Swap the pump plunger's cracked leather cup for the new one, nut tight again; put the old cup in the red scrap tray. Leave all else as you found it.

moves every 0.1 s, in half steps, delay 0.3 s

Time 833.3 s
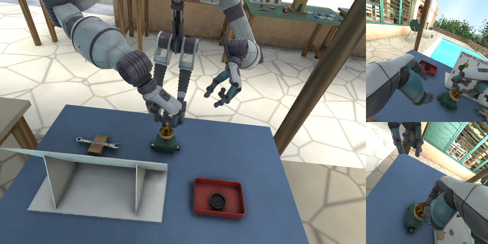C544 R501642394499600501590501455000t524544633i527571636m509555579e390573475 L543627419434564460448500586026t522474653i522410655m509446592e621643552

R502500501498570499500
R502498501498574499500
R502500501497580501500
R502500501499590502500t501506497e548528484
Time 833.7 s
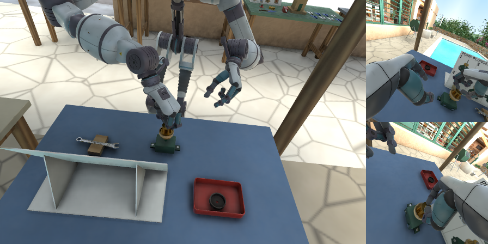C544 R500642394500600501558501419000t524544633i527572636m509556579e388576477 L543627419434564460448500586026t522474653i522410655m509446592e621643552

R502500501499600502500
R502500501498606504500e588528469
R502500501498602504500t501504498i501496498
R503500499500580504500t500501500i500499500e585520476
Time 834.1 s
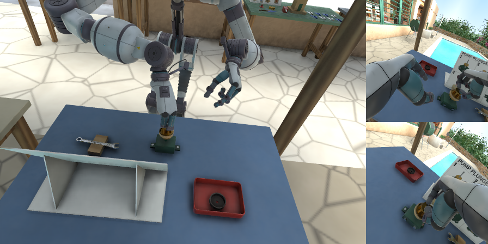C544 R500642395502600501489501401000t523544633i527572636m509556579e396582474 L543627419434564460448500586026t522474653i522410655m509446592e621643552

R502500501500554504500t500499500i500501500
R502498501500522504500
R501498503501490503500t500498500i500502500
R500496500499452502500e453478508
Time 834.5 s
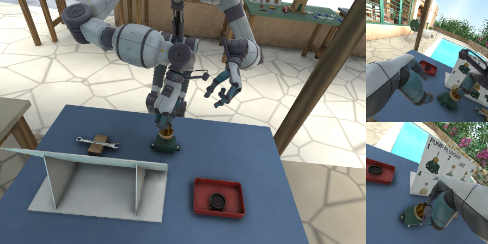C544 R501642394501600500444501417000t523544633i527572636m509556579e411587470 L543627419434564460448500586026t522474653i522410655m509446592e621643552

R498498499499422502500t500495500i499505500m500499503
R496498498500400500500t501496500m500498508e406468526
R496498500501392498500m500498509
R496498498501400498500m500499509e423468527
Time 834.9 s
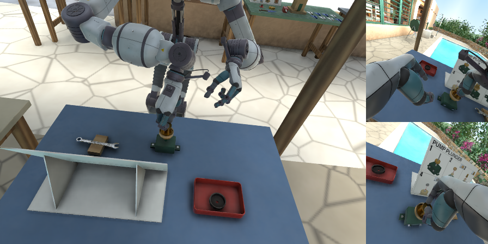C544 R501642395499600500469500405003t523541633i527574636m509556579e404584471 L543627419434564460448500586026t522474653i522410655m509446592e621643552

R498498499500410496500m500500506e445454515
R499498497502420496500m500501504
R499498497502428496500
R501502498502432496500e491480500
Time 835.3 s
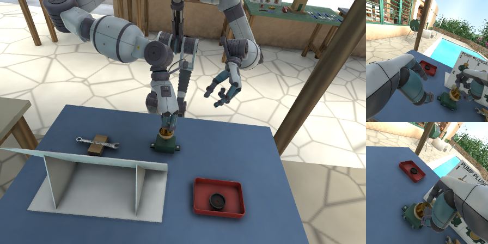C544 R501642395498600500539501408007t524538633i526578636m509554590e390576476 L543627419434564460448500586026t522474653i522410655m509446592e621643552

R499498497502434496500m499500501
R499498497502434496500
R501500498501436498500m500500501
R501502498501436498500
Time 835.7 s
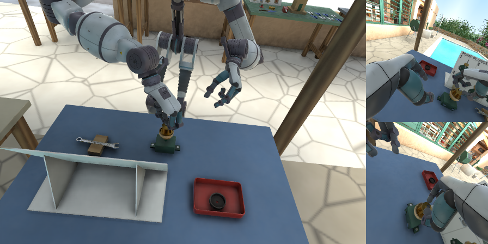C544 R500641395499600500582501443008t524538633i526578636m508555592e388571476 L543627419434564460448500586026t522474653i522410655m509446592e621643552

R503502499503432499500e549554488
R501504498502422501500e571572487
R502506501502414501500
R503502499502406501500
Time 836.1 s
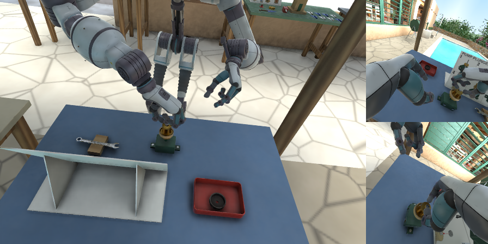C544 R500641394500600499598500480008t524538633i526578636m509555593e393577474 L543627419434564460448500586026t522474653i522410655m509446592e621643552

R503500499503398503500i500499499
R504502502503396503500t500504500i501495499
R506500502503400503500t500505500e629458458
R505498502501428503500i500495500
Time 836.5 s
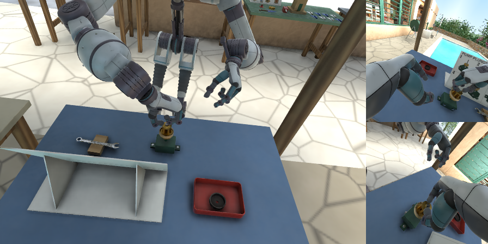C544 R500642394501600499585500553007t524538633i526578635m509555593e413583468 L543627419435564460448500586026t522474653i522410655m509446592e621643552

R502496501501466503500t500503500i500496500e550472485
Rt500503500
R497498501501498503500t500498500i500499500
Rt501500499i501497498m500500498
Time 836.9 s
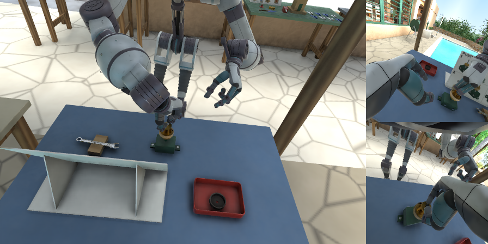C544 R501642394501600500556500583000t524543633i527572635m509555593e431577462 L543627419434564460448500586026t522474653i522410655m509446592e621643552

Rt501501498i501497498m500499496
R501500498499520502500t501504498i501495498
R499500497500550500500t500504499i501495498m500500496
R496500498500578500500t500505499i501494498m500500496
